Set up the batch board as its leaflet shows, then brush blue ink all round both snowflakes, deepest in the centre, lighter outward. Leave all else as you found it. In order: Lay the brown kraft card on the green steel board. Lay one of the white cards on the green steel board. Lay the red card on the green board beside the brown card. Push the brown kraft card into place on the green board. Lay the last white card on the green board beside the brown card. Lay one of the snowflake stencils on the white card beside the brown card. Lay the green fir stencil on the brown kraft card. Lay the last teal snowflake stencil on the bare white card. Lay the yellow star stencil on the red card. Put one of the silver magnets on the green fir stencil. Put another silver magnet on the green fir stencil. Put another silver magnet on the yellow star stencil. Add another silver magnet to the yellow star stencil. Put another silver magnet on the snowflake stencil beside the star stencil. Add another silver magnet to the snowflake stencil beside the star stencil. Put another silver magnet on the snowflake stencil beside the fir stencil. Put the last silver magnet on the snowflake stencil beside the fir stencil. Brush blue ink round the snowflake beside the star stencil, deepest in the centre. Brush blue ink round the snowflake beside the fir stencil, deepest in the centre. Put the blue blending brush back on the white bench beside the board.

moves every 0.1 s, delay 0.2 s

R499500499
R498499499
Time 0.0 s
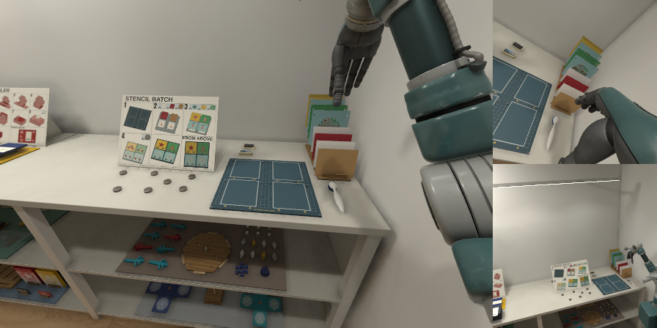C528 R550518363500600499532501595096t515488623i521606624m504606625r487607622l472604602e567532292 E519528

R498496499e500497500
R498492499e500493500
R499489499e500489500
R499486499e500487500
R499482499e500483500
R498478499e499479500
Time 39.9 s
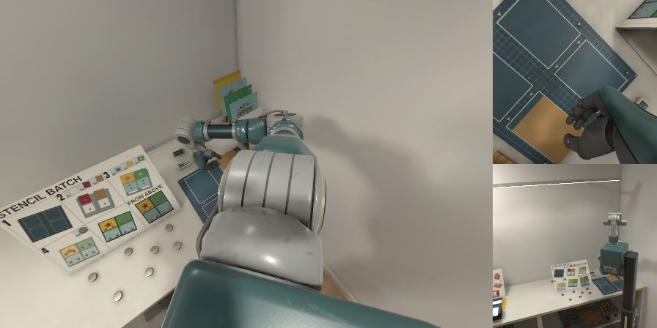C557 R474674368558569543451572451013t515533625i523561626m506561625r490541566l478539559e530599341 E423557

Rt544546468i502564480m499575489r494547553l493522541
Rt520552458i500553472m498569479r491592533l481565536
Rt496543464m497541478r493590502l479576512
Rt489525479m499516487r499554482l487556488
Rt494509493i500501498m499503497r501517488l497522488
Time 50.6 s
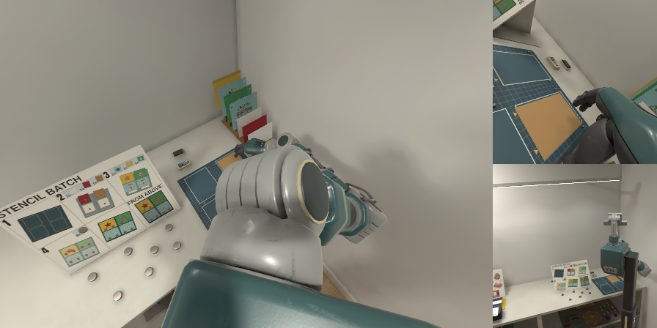C557 R506677373476597510413474541083t515499624i524597625m506596625r490540566l478539559e566613288 E423557

R519460542504519504500t500514500i500489500m500488500
R521468546504521505500t500513500i500488500m500488500
R521478547504522505500t500510500i500488500m500488500
R519488541503520504500t500509500i500488500m500488500
R515494532503516503500t500509500i500488500m500489500
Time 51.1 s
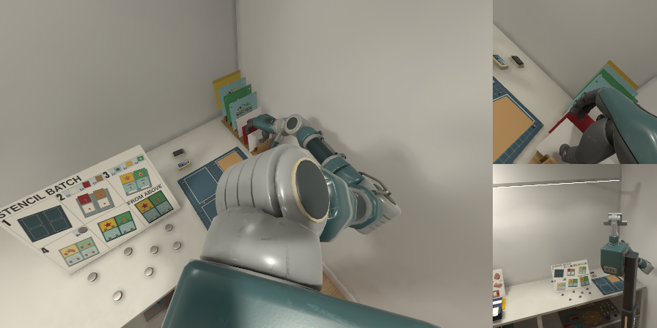C557 R515658393475594523431466564045t515518624i524579626m506578625r490540566l478539559e571607291 E423557

R509498520503510501500t500501500i500498500m500499500
R504500508502505500500t500506499i499496499m500497499r500500499l501501499
Rt500503500i500497500m500497500r500500501l501500500
Rt500502500i500497500m500498500r500500501
R498499499500500500500t501505498i500496499m500497499r500500499l500500499
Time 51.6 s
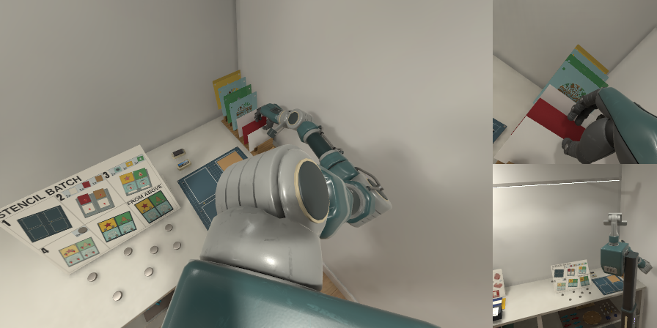C557 R521656405477592531446461575025t515527624i523567625m506567625r490540565l479539559e569608295 E423557

Rt500501500i500499500m500499500r500499500l500500501
Rt500504500i500498500m500498500r500500499l500500499
Rt500506499i500497500m500497500r500500497l500500498e490509500
Rt500498500i500501500m500500501r500500501l500500501e481519496
R499500499l500500501e474525495
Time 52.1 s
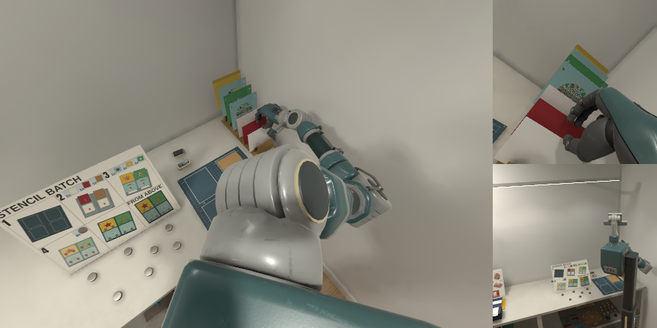C557 R521656405477592531446461575017t515532624i524563625m506564625r490540565l479539559e569609295 E423557

Ri500502500r500500502e472525497
Rm500501500e472522498
Re480514500
hold
hold
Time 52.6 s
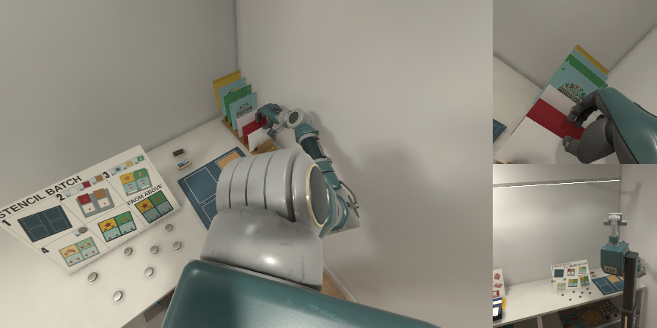C557 R521656405476592531446461574020t515529624i524564625m506564626r490540566l479539559e557619293 E423557

hold
R499507500500501499500
R498515500
R498518500
R499517499
R500515498
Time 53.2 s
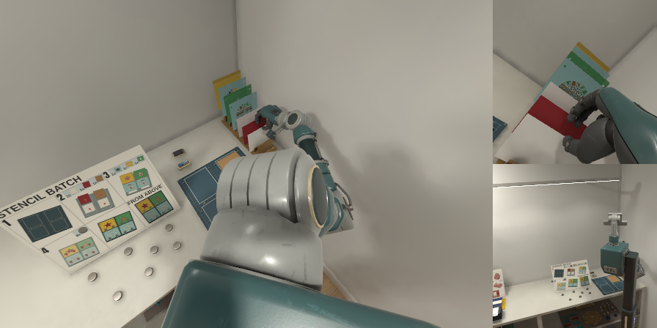C557 R521659405477592531446462575020t515529624i524564625m506564625r490540566l479539559e554621292 E423557

R500513497
R500508498
hold
hold
R499499499
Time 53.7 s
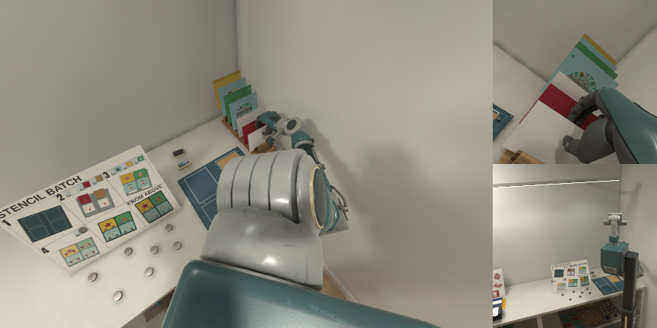C557 R521666405477592531446462575020t515529624i524564625m506564625r490540566l479539559e552623292 E423557

hold
Rt500504501i500496501m500495500
hold
Rt500504500i500495500m500494500
Rt500506500i500493500m500494500
Ri500493500m500494500
Rt500505500i500493500m500494500
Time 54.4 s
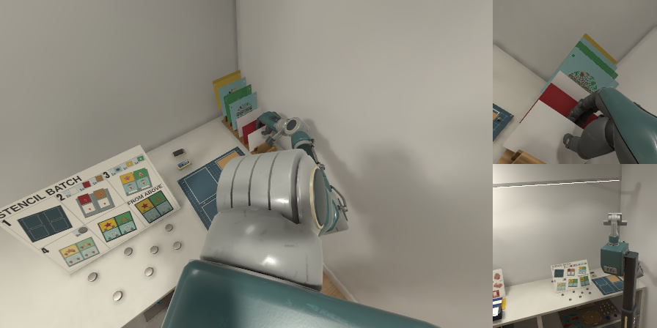C557 R521666405477592531446462575011t515533625i524559626m506558626r490540566l479539559e552623292 E423557

Rt500505500i500494499m500495500
Ri500496499
Rt500505498m500498498
Rt501509496i498496498m499497497r500500498l500500498
Rt501512495i498494498m499495497r500500497l501500497
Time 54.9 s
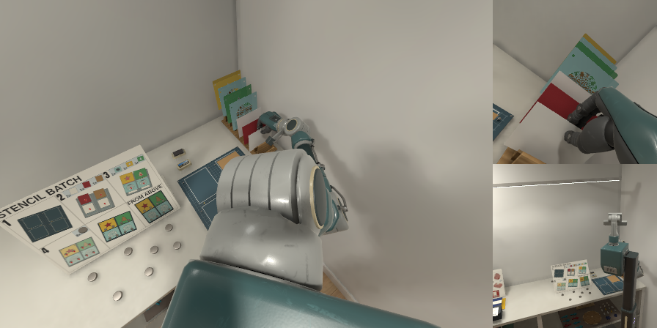C557 R521666405477592531446462575000t515538625i524552626m507552626r490540566l479539559e552623292 E423557

Rr500500497
R499494498r500500497l501501497
R501486496r500500497
R505478492r500500497l500500498
R510476485r500500497l500500498
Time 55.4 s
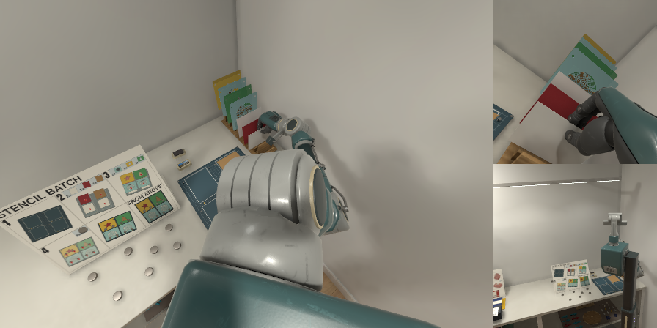C557 R521665404477592531446462575000t515539624i524551626m506551625r490540562l479540556e552623292 E423557

R511472482
R509467484r500501497l500501498
R503467485499498498500
R495471481499495495500
R485482473498490490500i499495498r499501499l500501499e513491493
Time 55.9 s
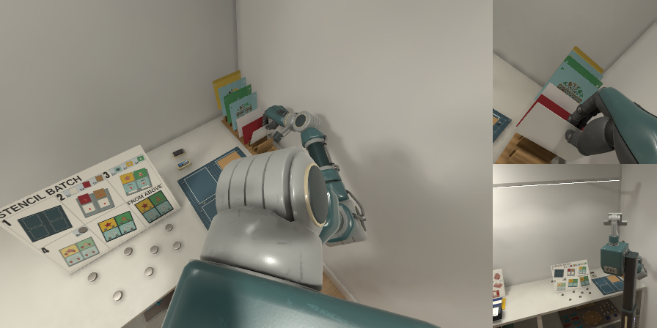C557 R526651398478592531446462575000t515539624i524551626m506551625r490540558l479540553e559620286 E423557

R474497462498484485500
R467509455497481482500
R466514452497480480500r500502499
R466514451497480480500
R466514451496479480500
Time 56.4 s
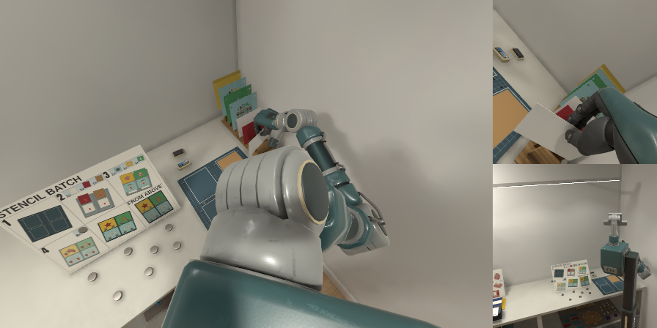C557 R518647383490596525426476563000t515539624i524550625m506551625r490541557l478541551e566615281 E423557

R466514451496479481500
R466514452496479481500e500498512
R466515451497480480500
R465515451497480480500
R465515451497480480500
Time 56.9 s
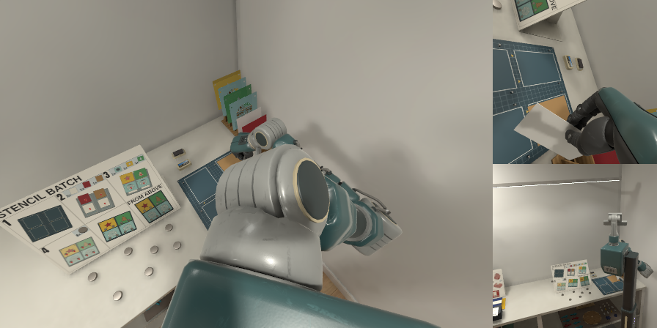C557 R502654359516597521406509533000t515539624i524550625m506551625r490543556l478541551e570611282 E423557

R466514451496480481500
R466514450496480481500
R467515450496480481500e466516532
R468516452497480480500e458519529
R471517455497481481500e453520525
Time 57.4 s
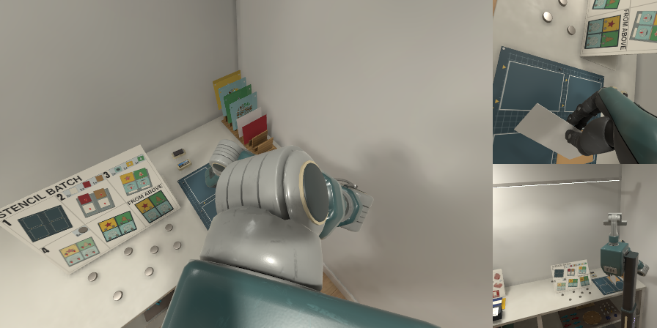C557 R485662333542587527411545495000t515539624i524550625m506551625r490543556l478541551e563614295 E423557

R477520464497482482500e456516520
R485525477497483483500e464512514
R493525488497486486500
R498522495497489489500
R500515498498493493500
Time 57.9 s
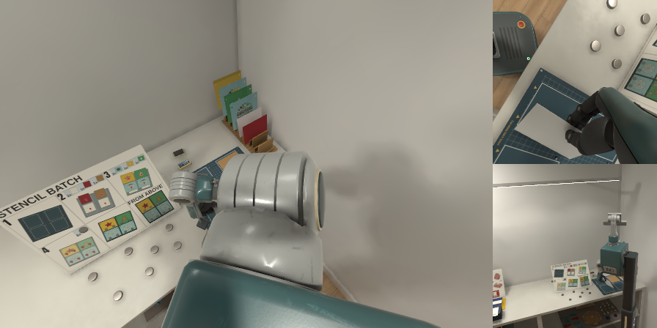C557 R474672316557572540436569467000t515539624i524550625m506551625r490543556l478541551e543623306 E423557

R500508499499496497500
hold
hold
hold
hold
hold
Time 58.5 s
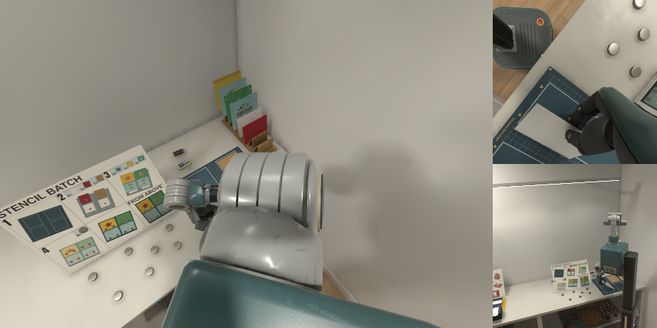C557 R474677316560568543446574460000t515539624i524550625m506551625r490543556l478541551e537624308 E423557

R501500498
hold
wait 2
R498506499501501502500
R497513499502501503500
R496517497
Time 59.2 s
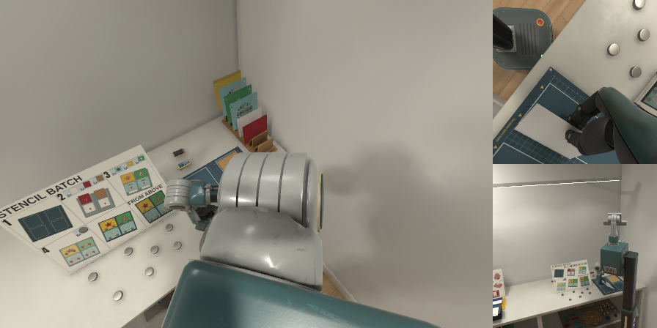C557 R474677315559568543445573460000t515539624i524550625m506551625r490543556l478541551e537624308 E423557

R495517495
R493517494
R494517495
R496511496
hold
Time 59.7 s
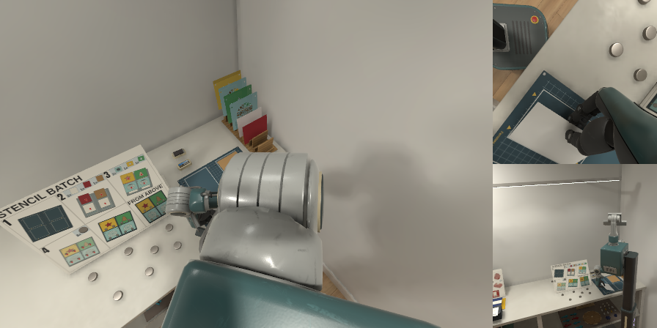C557 R472686314558568544443573462000t515539624i524550625m506551625r490543556l478541551e536626306 E423557

R500500499i498494497m500496498
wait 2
Rt501505498i499497499m500498499
Rt500499500i500500501m499500500
Ri500501500m500501500
Rt500498500i500501500m500502500
Rt500499500i500502499m500502500
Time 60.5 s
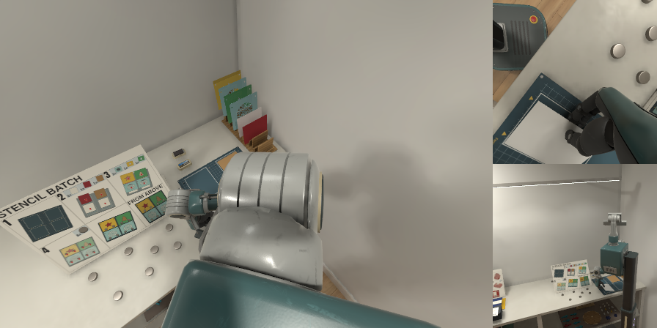C557 R471688314558569544443573462000t515538624i524552626m506552625r490543556l478541551e535627305 E423557

Rt500499500i501506501m500503500
Rt501496500i501511500m500507500r500499504l500499502
Ri501513499l501498505
Ri500510499r500498507l500499504
Rt500501500i499502499
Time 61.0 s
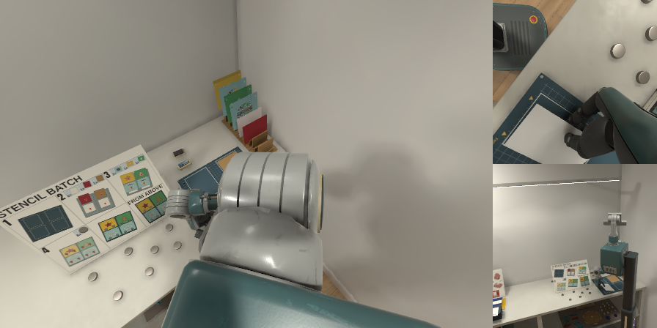C557 R471688314558569544443573462007t515534624i524555627m506556625r490543557l478541552e535626305 E423557

R498499497i499498500r500501503l500500502
R492497493r500500502
R488494490r500500502
R488491491r500499502l500500502
R492491493
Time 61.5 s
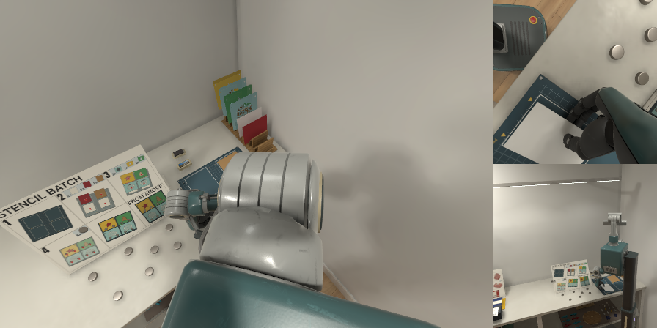C557 R470687313558569544443573461013t515533624i524561625m506560625r490542564l478540557e534627305 E423557

hold
hold
hold
Rl501499501
hold
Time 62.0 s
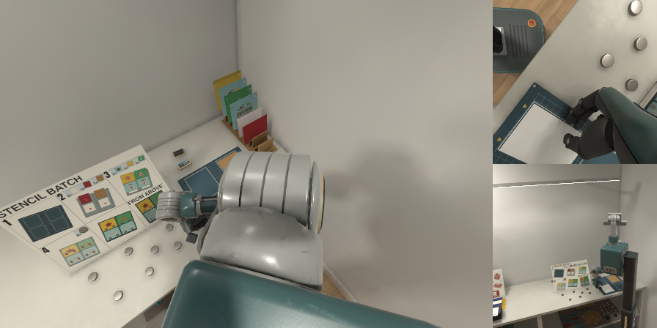C557 R466684310558569544443573461013t515533625i523561625m506560625r490541566l478540559e531628304 E423557

R502493501500501501500t500497500i500503500m500504500
R504481506500503502500
R509474518501507507500t500497500
R517477535502513513500e535486505
R524482547503517517500e546482500
R527484553503519519500e547480494
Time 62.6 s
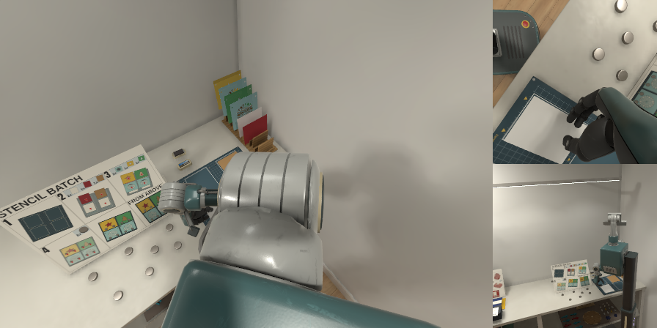C557 R469678315556572540436569466019t515530625i523564625m506564625r490541566l479539560e534626306 E423557

R527485554503520519500
R526485554503520520500
R526485554503520520500
R527485554504520519500
R528486554504520519500e516495481
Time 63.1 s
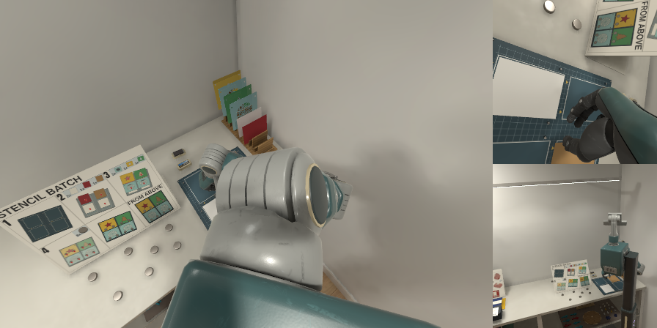C557 R481670341541587527410543496020t515529625i523564625m506564625r490541566l479539560e555617302 E423557

R528486554504520520500
R527486554503520520500
R527486554503520519500
R527486554503520519500
R527486553503520520500
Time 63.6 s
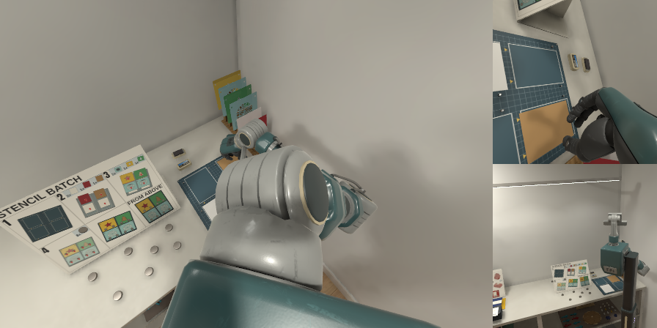C557 R494664369517596521405510531020t515529625i523564625m506564625r490541566l479539560e563614294 E423557

R527486552503521520500e488508503
R526486552504521519500e485510507
R525487551504520518500e484509512
R523488548503518518500e484506516
R520490540502516515500
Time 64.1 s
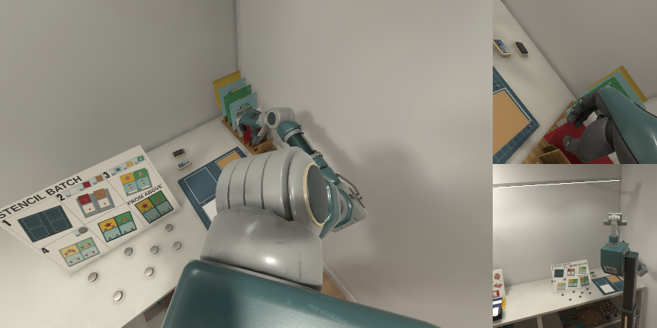C557 R507657396492597524424478562020t515529625i523564625m506564625r490541566l479539560e560616295 E423557

R515492530502512511500
R508495518502508507500
R503497508
hold
hold
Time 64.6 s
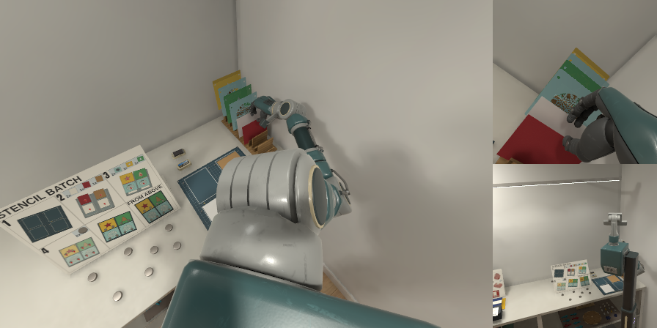C557 R515653412478593530445463575020t515529625i523564625m506564625r490541566l479539560e554619300 E423557

hold
hold
hold
R497499499
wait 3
R499508500
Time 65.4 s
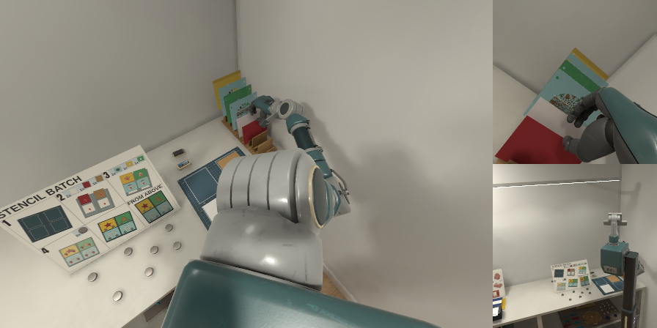C557 R515653413478593531446462575020t515529625i523564625m506564625r490541566l479539560e554619301 E423557

R498515501501500501500
R498519500
R499517499
R500515498
R500513497
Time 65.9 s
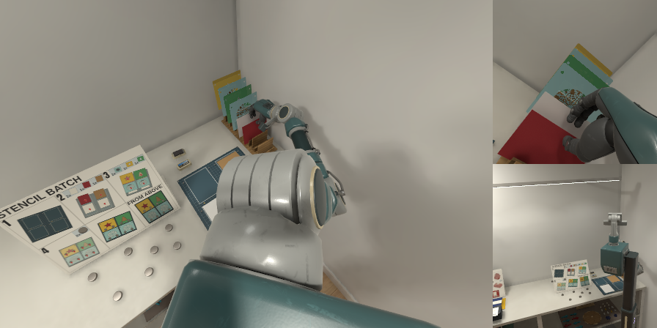C557 R514659413477592531446461575020t515529625i523564625m506564625r490541566l479539560e552620301 E423557

R500508498
hold
hold
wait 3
R500499499
hold
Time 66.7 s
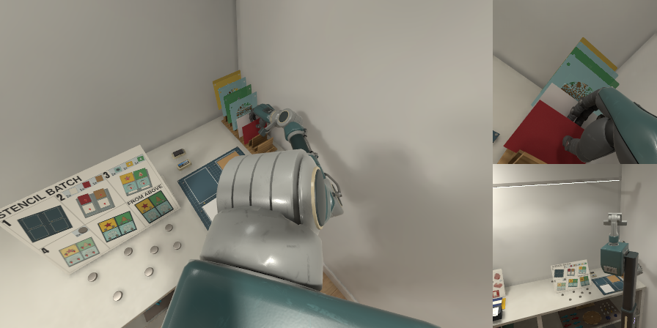C557 R515663413477592531446461575020t515529625i523564625m506564625r490541566l479539560e550621300 E423557

R500499499
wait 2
Rt500506500i500495500m500495500
hold
Rt500506500i500494500m500495500
Rt500505500i500494500m500495500
Rt500505500i500494500m500495500
Rt500505500i500494500m500495500
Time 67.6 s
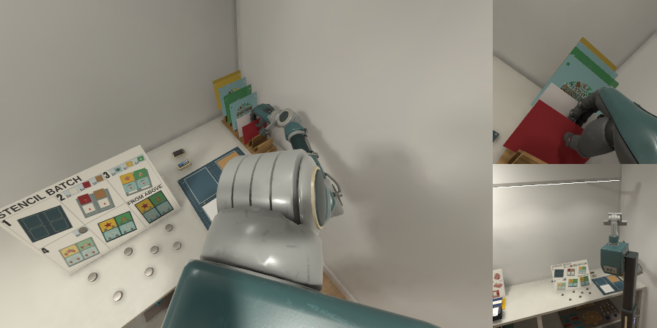C557 R515663413477592531446461575008t515535625i524558626m506559625r490541566l479539560e550621300 E423557

Rt500505500i500495500m500494500
Rt500503499i500498499m500499499
Rt501508497i499496498m500498498r500500499l500500499
Rt501512495i498494496m500498497r500500497l501500497
R500495498t502514494i499496497m500497498
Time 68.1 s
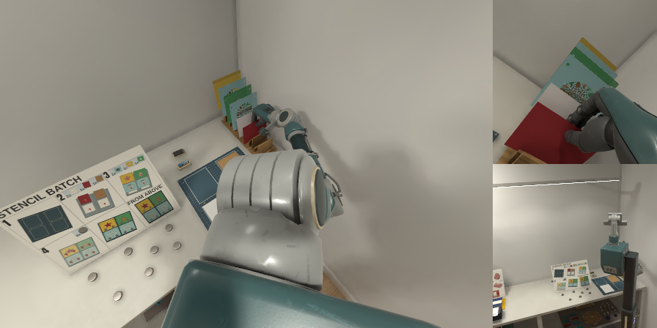C557 R515663413477592531446461575000t515538625i524553627m506553625r490541566l479539560e550621301 E423557

R501486496t502515495i499495497m500495498r500500497l501500497
R505478491t501512496r500500497l501500497
R510475483t501511497i498493498m499494498
R512471481r500500497l500500498
R510465484l500500498
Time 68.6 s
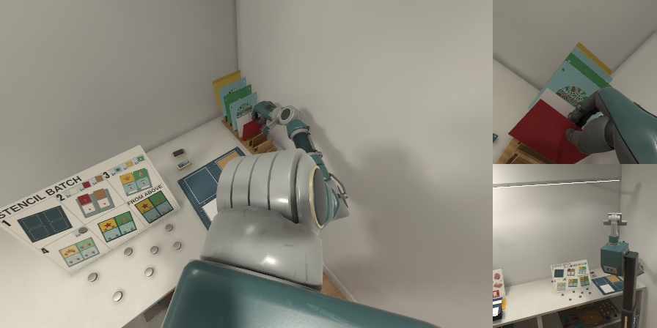C557 R517657411477592531446461575000t515541624i524552625m507553624r490540561l480539555e553620299 E423557

R504465486498502500500t501512496r500501497
R495470484494506501500
R485480479488511502500i499495498l500501499
R477491473483516503500r499501498e488511495
R473500469480519503500
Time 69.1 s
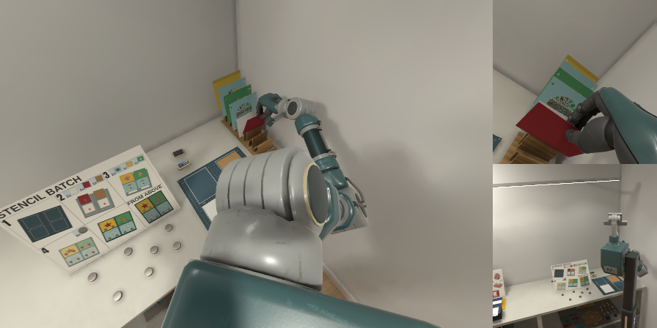C557 R519642403478593528451465580000t515541624i523551625m506552624r491541558l479539553e560617292 E423557

R473502469480521503500
R474503469480521503500r500501499l500501499
R474503469479521503500
R474503468479521503500
R474503468479521503500
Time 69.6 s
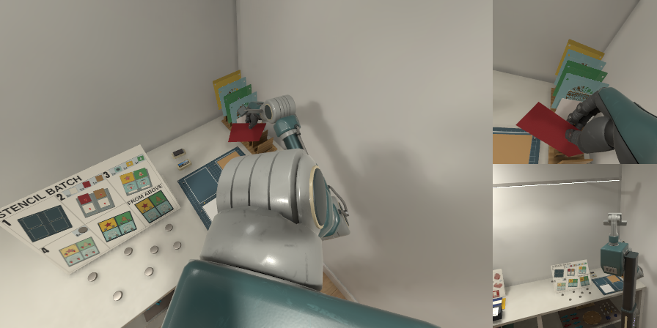C557 R507642387478597503483493598000t515541624i524551625m506552624r490542556l478541551e552623289 E423557

R473504468479521503500
R473505468479521503500
R471508469479520503500
R468514470479520503500
R461522473479520503500e469507504
